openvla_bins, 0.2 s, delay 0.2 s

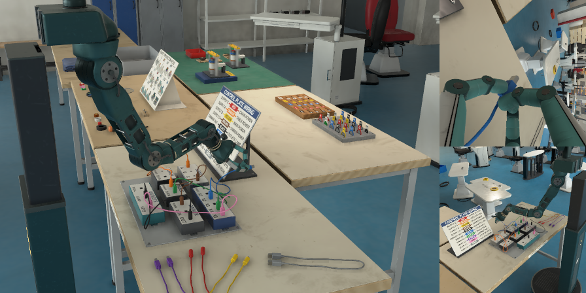R 109 73 1986, 84 49 25, 42 -28 -86, 11, tips 0 -17 142, -10 -6 126, -11 6 142. Base. Camera 1744, 0 -93 -37

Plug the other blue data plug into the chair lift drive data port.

134 141 127 143 162 161 0 128 126 130 131 129 131 126 129 131 128 128 128
